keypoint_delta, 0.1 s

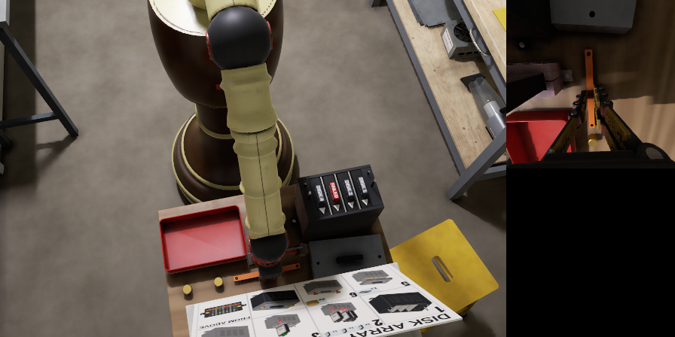R 16 1237 288, 0 100 1, 20 1 -98, 13. Base. Camera 1260, -1 90 43, 100 2 0

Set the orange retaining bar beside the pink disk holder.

R500500500497500515503500485 B500500500
